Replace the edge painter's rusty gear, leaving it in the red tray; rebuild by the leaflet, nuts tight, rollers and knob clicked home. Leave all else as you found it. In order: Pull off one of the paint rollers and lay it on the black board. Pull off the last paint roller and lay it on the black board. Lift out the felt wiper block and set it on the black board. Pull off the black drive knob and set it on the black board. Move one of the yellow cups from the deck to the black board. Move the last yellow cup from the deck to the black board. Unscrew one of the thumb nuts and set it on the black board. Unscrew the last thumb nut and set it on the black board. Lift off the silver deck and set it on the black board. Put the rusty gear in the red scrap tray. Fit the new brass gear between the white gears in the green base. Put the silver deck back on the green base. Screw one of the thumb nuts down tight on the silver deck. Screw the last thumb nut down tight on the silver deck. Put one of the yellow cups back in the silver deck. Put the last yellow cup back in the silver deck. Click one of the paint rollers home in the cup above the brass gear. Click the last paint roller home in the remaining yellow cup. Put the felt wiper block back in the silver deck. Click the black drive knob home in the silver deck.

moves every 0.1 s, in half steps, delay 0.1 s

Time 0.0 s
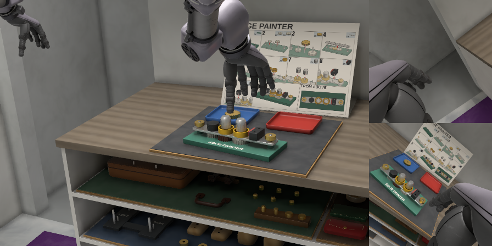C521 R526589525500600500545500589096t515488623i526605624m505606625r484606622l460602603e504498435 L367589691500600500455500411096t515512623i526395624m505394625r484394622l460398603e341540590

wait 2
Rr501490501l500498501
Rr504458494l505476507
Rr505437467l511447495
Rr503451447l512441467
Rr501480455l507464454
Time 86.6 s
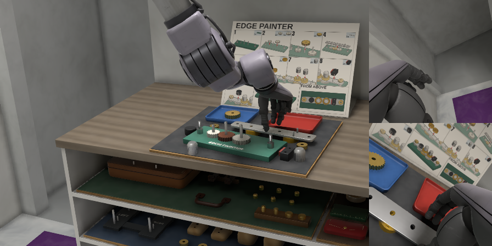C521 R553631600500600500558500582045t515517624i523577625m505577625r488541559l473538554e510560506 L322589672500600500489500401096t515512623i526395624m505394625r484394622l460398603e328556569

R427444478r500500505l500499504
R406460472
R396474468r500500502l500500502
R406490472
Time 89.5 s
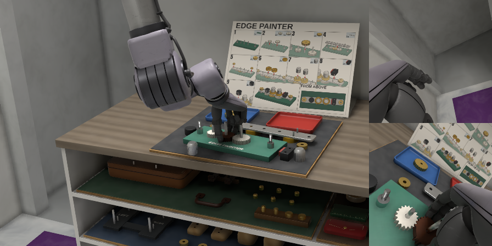C521 R522635590500600500558500582041t515518624i523575625m505574625r489540565l473538558e486566494 L322589672500600500489500401096t515512623i526395624m505394625r484394622l460398603e328556569

Rr500500497l500500497
Rt502521495i499488498m500489497r500500497l500500498
R499498502l500500498
R499496502r500500497l500500498
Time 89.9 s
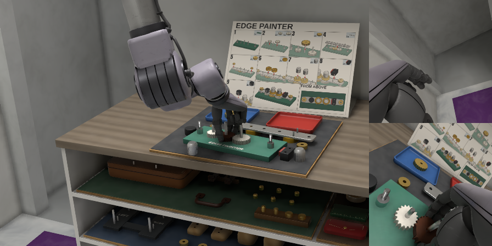C521 R522635590500600500558500582040t515519624i523575625m505574625r489540561l473538555e486566494 L322589672500600500489500401096t515512623i526395624m505394625r484394622l460398603e328556569

R499490502t501521495r500501497l500501498
R500482500
R500474500r500501498l500501498
R500464500
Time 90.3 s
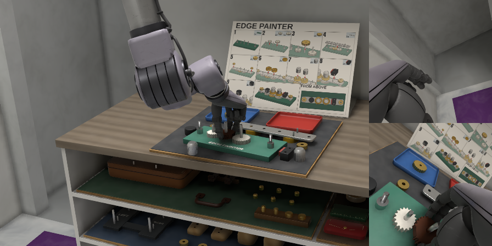C521 R521633591500600500558500582040t514519624i523575625m505574625r488541558l473539553e487566494 L322589672500600500489500401096t515512623i526395624m505394625r484394622l460398603e328556569

R500456500
R502450501r500501499l500501499
R506450502
R528462515
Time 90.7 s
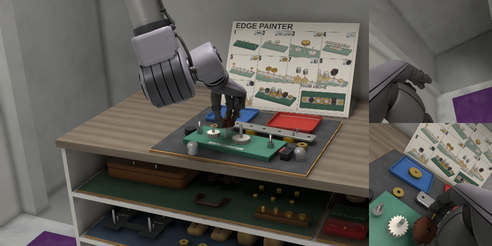C521 R522624591500600500558500582040t514519624i523575625m505574625r488542556l472539551e489565491 L322589672500600500489500401096t515512623i526395624m505394625r484394622l460398603e328556569

R558478529
R582490543
R593496549
R597500553
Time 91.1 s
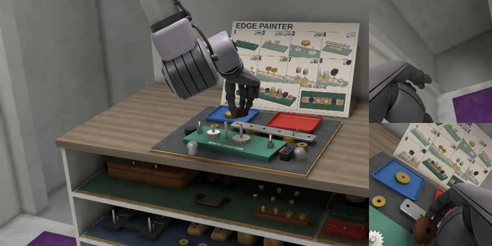C521 R534620597500600500558500582040t514519624i523575625m505574625r488543556l472540551e500562496 L322589672500600500489500401096t515512623i526395624m505394625r484394622l460398603e328556569

R598504551
R596510550
R594514550
R591522548
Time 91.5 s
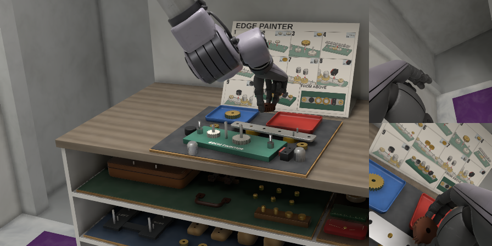C521 R556622608499600500558500582040t514519624i523575625m505574625r488543556l472540551e512559514 L322589672500600500489500401096t515512623i526395624m505394625r484394622l460398603e328556569

R589528547
R573536539
R557540531t503521495
R532538517
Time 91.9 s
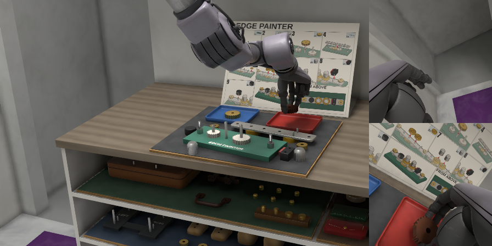C521 R572629616499600500558500582040t514519624i523575625m505574625r488543556l472540551e514556533 L322589672500600500489500401096t515512623i526395624m505394625r484394622l460398603e328556569

R514532508
R501522503
hold
hold
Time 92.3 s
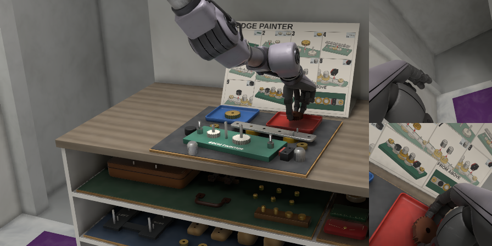C521 R574633617500600500558500582040t515519624i523575625m505574625r488543556l472540551e513555538 L322589672500600500489500401096t515512623i526395624m505394625r484394622l460398603e328556569

R502498501
R500500500
R500508500
R500518500
R502522501
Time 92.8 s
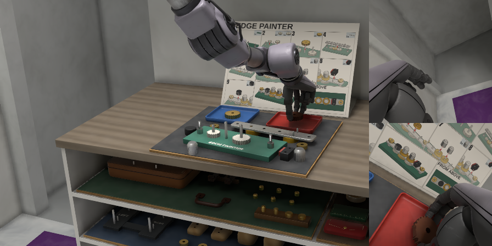C521 R574634617500600500558500582040t515519624i523575625m505574625r488543556l472540551e513555539 L322589672500600500489500401096t515512623i526395624m505394625r484394622l460398603e328556569

R500520500t501516497i499491498m500492498
R500514500t500506499i500497499m500497499
R500510500t500499500i500501500m500501500
hold
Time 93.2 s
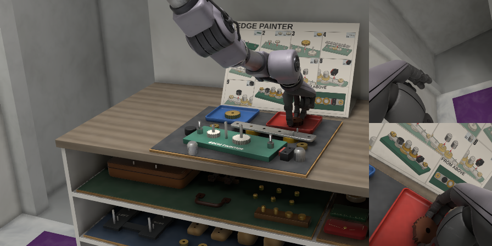C521 R574638617500600500558500582041t515519624i523575625m505574625r488543556l472540551e512554543 L322589672500600500489500401096t515512623i526395624m505394625r484394622l460398603e328556569

Ri500501500m500501500
R501496498t501500500i500501500m500501500
R501490498t500498500i500503500m500503500
R500482500t500493500i501506500m500507500r500499503l500499502
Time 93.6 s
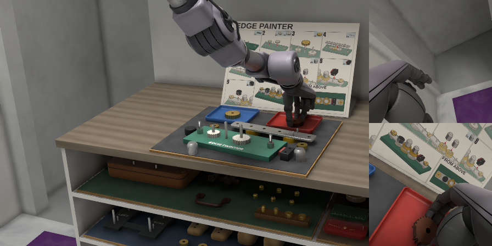C521 R574638617500600500558500582044t515517624i523577625m505576625r488543556l472540551e512554544 L322589672500600500489500401096t515512623i526395624m505394625r484394622l460398603e328556569

R497476503t500498500i500501500m500502500r500499505l500499504
R481474510t500497500i500503500m500503500r500499505l501498505
R462474522t500498500i500502500m500502500r500499505l500499505
R435478535i500503500r500499504l500499504
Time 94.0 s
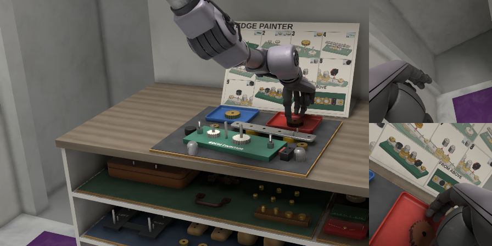C521 R572633619500600500558500582053t515513624i524581625m505581625r488541561l473538556e511556538 L323589672500600500489500401096t515512623i526395624m505394625r484394622l460398603e328556569

R415484547r500499504
R405490551m500501500
R404494555l500500501
R400498558
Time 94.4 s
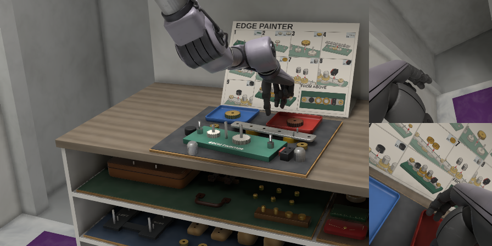C521 R555630628500600500558500581057t515511624i524583625m505583625r489540566l473537559e501561540 L322589672500600500489500401096t515512623i526395624m505394625r484394622l460398603e328556569

R401500556
R413504548
R429506539
R451508528
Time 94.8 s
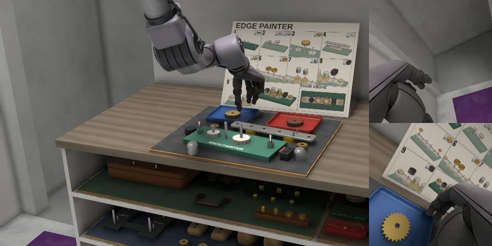C521 R538630638500600500558500581057t515511624i524583625m505583625r489540566l473537560e492563546 L322589672500600500489500401096t515512623i526395624m505394625r484394622l460398603e328556569

R467510519
R484508509
hold
hold
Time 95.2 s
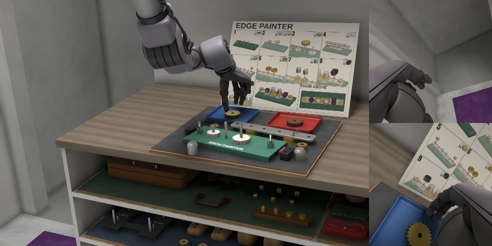C521 R530632642500600500558500581057t515511624i524583625m505583625r489540566l473537560e486562550 L322589672500600500489500401096t515512623i526395624m505394625r484394622l460398603e328556569

hold
R501510498
R499522497
R499530497
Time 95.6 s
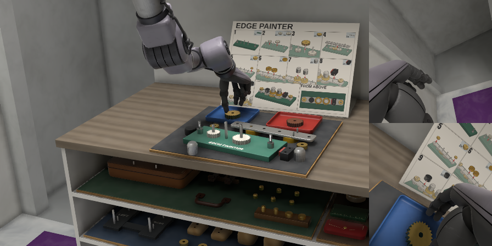C521 R530634642500600500558500581057t515511624i524583625m505583625r489540566l473537560e486562550 L322589672500600500489500401096t515512623i526395624m505394625r484394622l460398603e328556569

R498528499t500502500i500498500m500498500
R500520500t500505500i500495500m500495500
R500510500t500505500
Rt500505500i500495500m500495500
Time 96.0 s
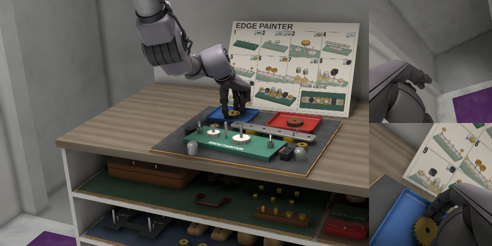C521 R530638642500600500558500582049t515515624i523579625m505579625r489540566l473537560e486561552 L322589672500600500489500401096t515512623i526395624m505394625r484394622l460398603e328556569

Rt500504500i500495500m500495500
Rt500504500i500495500m500495500
R499500502t500504500i500501500m500495500
Ri500498500m500499500
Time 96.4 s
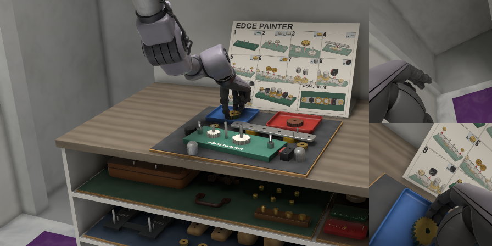C521 R530638642500600500558500581043t515517624i523576625m505574626r489540566l473537560e486561552 L322589672500600500489500401096t515512623i526395624m505394625r484394622l460398603e328556569

R501500503t501512498i500494499m500496498r500500498l500500498
Rt502520496i499490498m500492497r500500497
Rt502521495i499490498m500490497r500500497l500500497
Rt502522495i499489498m500489497r500500497
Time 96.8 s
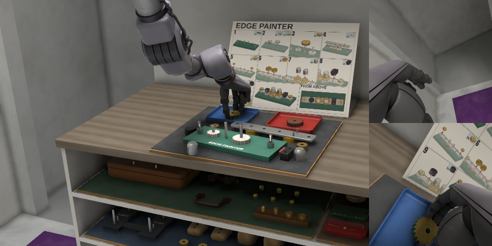C521 R530638642500600500558500582040t515519624i523574625m505574625r489540564l473537558e486561553 L322589672500600500489500401096t515512623i526395624m505394625r484394622l460398603e328556569

Rr500500497l500500498
R500496500r500500497l500500498
R500490500r500500497l500500498
R500478500
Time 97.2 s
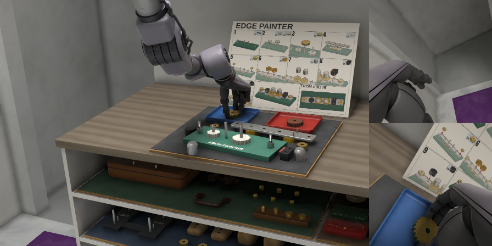C521 R530638642500600500558500582040t515519624i523574625m505574625r489540559l473537555e486561552 L322589672500600500489500401096t515512623i526395624m505394625r484394622l460398603e328556569

R501466498r500501497l500501498
R500452489500502500500
R497446475
R492448448500504500500r500501499l500501498
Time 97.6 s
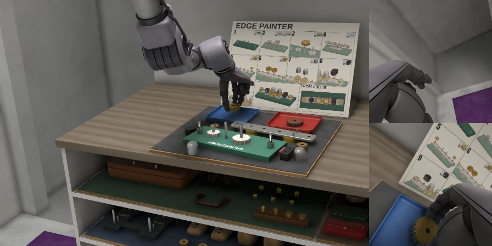C521 R530630641500600500559500581040t515519624i523574625m505574625r488541557l473538553e486563548 L322589672500600500489500401096t515512623i526395624m505394625r484394622l460398603e328556569

R488454425500506500500
R486466409497506501500
R486472404497506501500
R486480404500506500500
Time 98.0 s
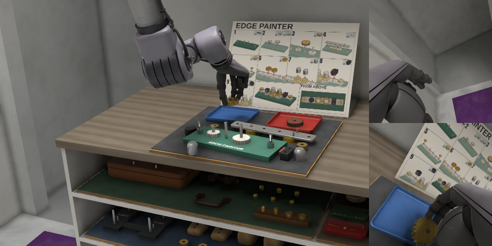C521 R527621623500600500562500578040t515519624i523574625m505574625r488542556l472539551e487569526 L322589672500600500489500401096t515512623i526395624m505394625r484394622l460398603e328556569

R483488399500506500500
R484494402499506502500
R486496402499506502500
R488500416500506500500
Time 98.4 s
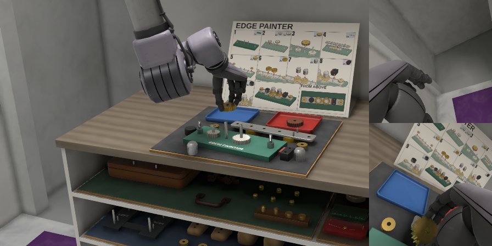C521 R524619603500600501565499576040t515519624i523574625m505574625r488542556l472539551e488568504 L322589672500600500489500401096t515512623i526395624m505394625r484394622l460398603e328556569

R489506429500506500500
R491508451
R496508466497502501500
R499504485
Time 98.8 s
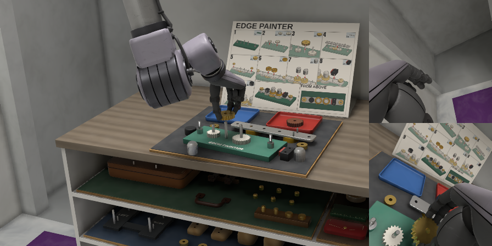C521 R522620591500600500568500574040t515519624i523574625m505574625r488542556l472539551e487566493 L322589672500600500489500401096t515512623i526395624m505394625r484394622l460398603e328556569

hold
hold
R500504500
R500508500
R500510500
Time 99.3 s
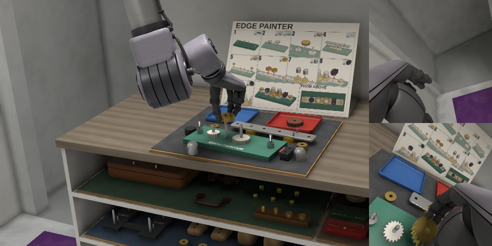C521 R522621591500600500568500574040t515519624i523574625m505574625r488542556l472539551e487566493 L322589672500600500489500401096t515512623i526395624m505394625r484394622l460398603e328556569

R500508500
R500506500
R500506500
hold
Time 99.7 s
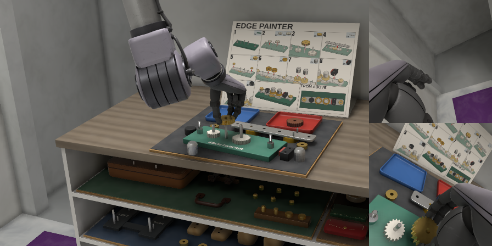C521 R522623591500600500568500574040t515519624i523574625m505574625r488542556l472539551e487566493 L322589672500600500489500401096t515512623i526395624m505394625r484394622l460398603e328556569

R500502500
hold
hold
R500506500
R500514500
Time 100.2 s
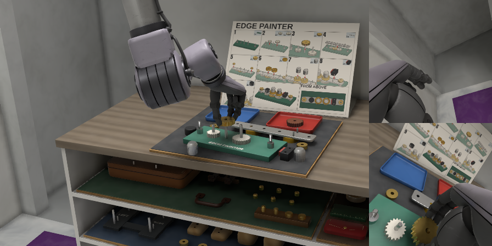C521 R522624591500600500568500574040t515519624i523574625m505574625r488542556l472539551e487566493 L322589672500600500489500401096t515512623i526395624m505394625r484394622l460398603e328556569

R500522500
R500528500
R500530500
R500530500
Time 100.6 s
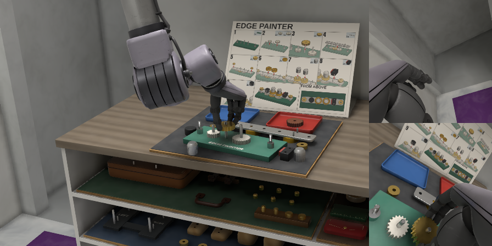C521 R522628591500600500568500574040t515519624i523574625m505574625r488542556l472539551e485567494 L322589672500600500489500401096t515512623i526395624m505394625r484394622l460398603e328556569

R500526500
R500522500
R500516500
R500510500
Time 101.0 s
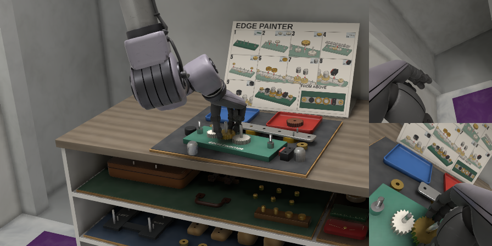C521 R522634591500600500568500574040t515519624i523574625m505574625r488542556l472539551e484567496 L322589672500600500489500401096t515512623i526395624m505394625r484394622l460398603e328556569

R500504500
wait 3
R500502500t501517497i499492499m500492499r500501500l500501500
R500504500t500506500i500497500m500497500
Rt500499500i500501500m500501500r500499500l500499500
R501502498r500499500l500499500
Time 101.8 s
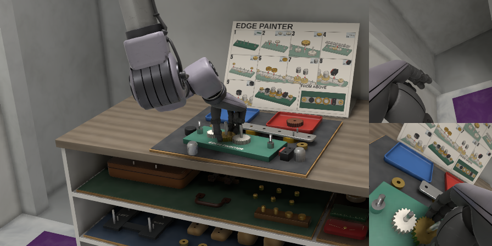C521 R522635591500600500568500574043t515517625i523575625m505575625r488542556l472539551e484567496 L322589672500600500489500401096t515512623i526395624m505394625r484394622l460398603e328556569

R501494498i500501500m500501500
R500482500t500500499i500501500m500501500
R500466500t500498500i500503500m500503500
R500454500t500493500i501507500m500507500r500499503l500499502
R500446500m500507500r500499505l500499505
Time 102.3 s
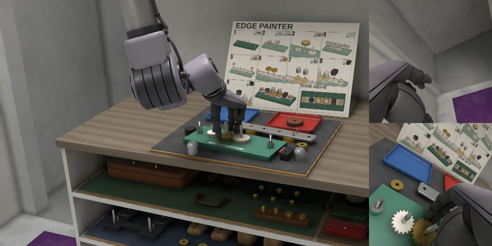C521 R522632591500600500568500574045t515517624i523577625m505576625r488542556l473539551e485567495 L322589672500600500489500401096t515512623i526395624m505394625r484394622l460398603e328556569

R506444502t500499500i500500499m500501500r500499507
R531458510500498500500i500498500r500499506l500499505
R561474519500496500500r500500504l500500504
R586492527500494500500r500500502l500500503
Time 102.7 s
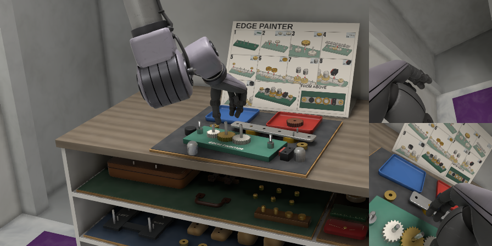C521 R523622591500600500567500574053t515513624i524580625m505580625r489540563l473538556e490565493 L322589672500600500489500401096t515512623i526395624m505394625r484394622l460398603e328556569

R592502527500492500500r500500501
R592514527500492500500r500500501
R589522526501492498500
R573532522501492498500
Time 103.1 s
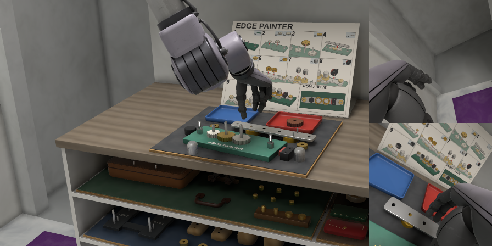C521 R544622597500600499563501578051t515513624i523580625m505580625r489540566l473538559e508560501 L323589672500600500489500401096t515512623i526395624m505394625r484394622l460398603e328556569

R554538517500492500500
R531536510502494501500
R514530503503496499500
R503518499501498498500
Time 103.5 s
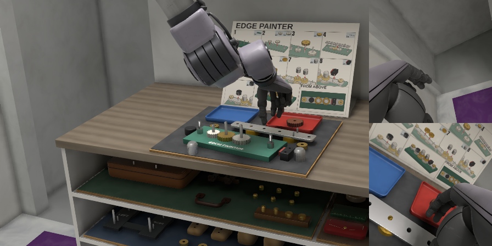C521 R554629600499600500559500581051t515513624i523580625m505580625r489540566l473538559e510560507 L322589672500600500489500401096t515512623i526395624m505394625r484394622l460398603e328556569

hold
hold
R500500500
R500502500t500502500i500498500m500498500
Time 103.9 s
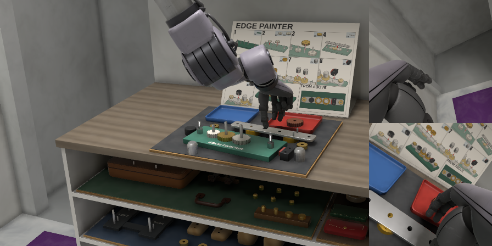C521 R554631600500600500558500581051t515513624i523580625m505580625r489540566l473538559e510560508 L322589672500600500489500401096t515512623i526395624m505394625r484394622l460398603e328556569

R500512500t500503500
R500522500t501513499i500494500m500494499r500500498l500500499
R500530500t500501500i500499500m500499500r500500501l500500501
R499528502500498500500t500508499i500495499m500495499r500500499l500500499
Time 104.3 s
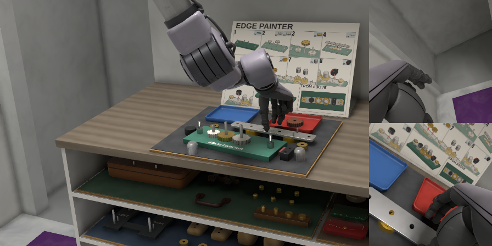C521 R554635600500600500558500581039t515521624i523576625m505575625r489540565l473538559e508561509 L322589672500600500489500401096t515512623i526395624m505394625r484394622l460398603e328556569

R499520502t500499501i500498500m500499501r500500501l500500501
R500508500t500503500i500496500m500496500
Rt500497500i500496500m500496500
Ri500496500m500495500
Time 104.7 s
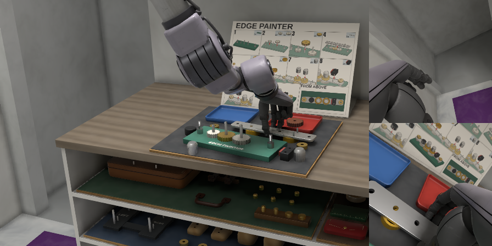C521 R554637600500600500558500582036t515521624i523572625m505572625r489540566l473538560e507562511 L322589672500600500489500401096t515512623i526395624m505394625r484394622l460398603e328556569

R500502500t500508499i500498500m500498499l500500499
Rt501520496i500494498m500494497r500500497l500500497
Rt502529492i499489497m500489496
Rt503527492i499487497m500487496r500500497l500500497
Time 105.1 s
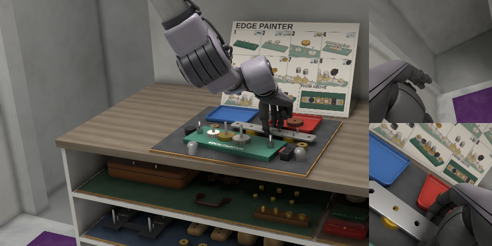C521 R554638600500600500558500582033t515523624i523571625m505571625r489540564l473538557e507562511 L322589672500600500489500401096t515512623i526395624m505394625r484394622l460398603e328556569

Ri499486496m500486495r500500497
Rt503526492l500500498
Ri499486497r500500497l500500498
Rt503527492m500487496r500501497l500500498
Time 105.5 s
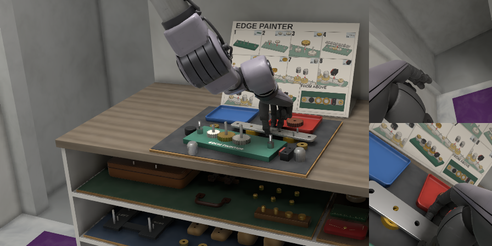C521 R554638600500600500558500582032t514523624i523570625m505571624r489540561l473538555e507562511 L322589672500600500489500401096t515512623i526395624m505394625r484394622l460398603e328556569

R500496500
R500494500r500501497l500501498
R502488501
R500482500
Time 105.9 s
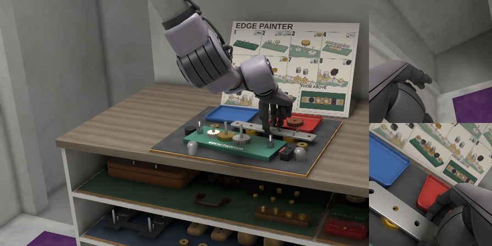C521 R554636600500600500558500582032t514523624i523571625m505571625r488542557l473538553e507561510 L322589672500600500489500401096t515512623i526395624m505394625r484394622l460398603e328556569

R497468497r500501499l500501499
R488454493
R465444484
R444444474
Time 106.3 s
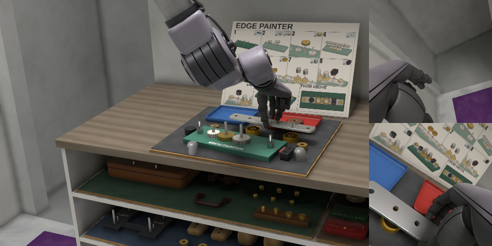C521 R553630599500600500558500582032t514523624i523571625m505571625r488543556l472539552e509560507 L322589672500600500489500401096t515512623i526395624m505394625r484394622l460398603e328556569

R420454463
R409470458
R414486462
R427496467
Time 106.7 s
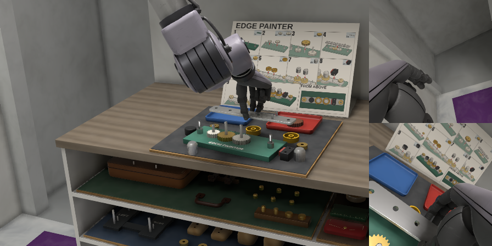C521 R534621591501600500558499582032t514523624i523571625m505571625r488543556l472539552e503560492 L322589672500600500489500401096t515512623i526395624m505394625r484394622l460398603e328556569

R449504476
R467510485
R483508493
hold
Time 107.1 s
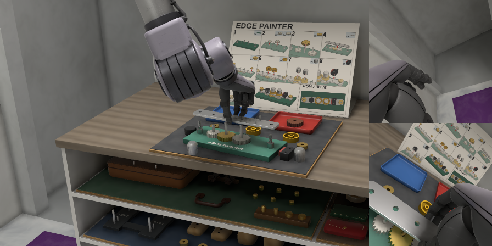C521 R526622588500600500558500582032t514523624i523571625m505571625r488543556l472539552e496561488 L322589672500600500489500401096t515512623i526395624m505394625r484394622l460398603e328556569

hold
hold
R500502500
R500506500
R500508500
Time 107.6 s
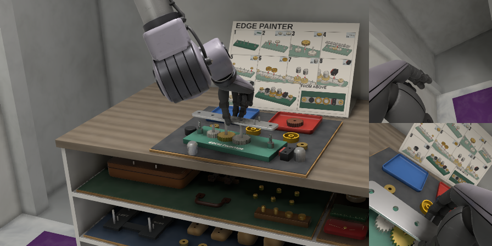C521 R526622587500600500558500582032t514523624i523571625m505571625r488543556l472539552e496561488 L322589672500600500489500401096t515512623i526395624m505394625r484394622l460398603e328556569

R500508500t504527491i499486496l500501499
R500508500
R500508500
hold
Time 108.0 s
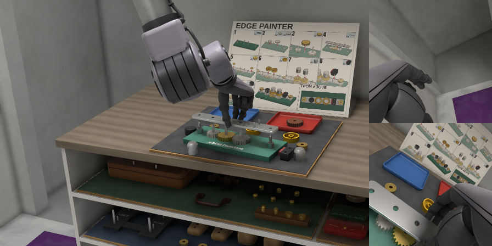C521 R526624587500600500558500582032t515523624i523571625m505571625r488543556l472540551e495562488 L322589672500600500489500401096t515512623i526395624m505394625r484394622l460398603e328556569

hold
hold
hold
R500506500
R500514500
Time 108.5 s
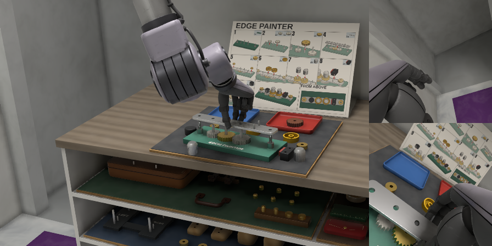C521 R526625587500600500558500582032t515524624i523571625m505571625r488543556l472540551e495562489 L322589672500600500489500401096t515512623i526395624m505394625r484394622l460398603e328556569

R500522500
R500526500
R499526502
R499522502500502500500
